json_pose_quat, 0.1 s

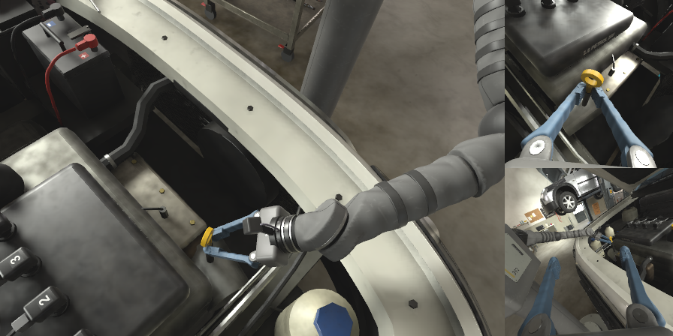R 363 -246 1139, 26 96 -12, 93 -28 -22, 124. L 675 359 814, 60 -50 -62, -65 -76 -1, 13. Camera 765 539 1481, -33 -37 -87, -82 56 7
{"right": {"position": [0.363, -0.246, 1.139], "rotation": [0.459, -0.642, -0.384, -0.480], "gripper": 0.124}, "left": {"position": [0.675, 0.359, 0.814], "rotation": [0.147, 0.845, -0.311, 0.410], "gripper": 0.013}}

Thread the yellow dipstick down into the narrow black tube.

{"right": {"position": [0.364, -0.245, 1.139], "rotation": [0.459, -0.642, -0.383, -0.479]}, "left": {"position": [0.675, 0.359, 0.796], "rotation": [0.146, 0.847, -0.311, 0.405], "gripper": 0.000}}
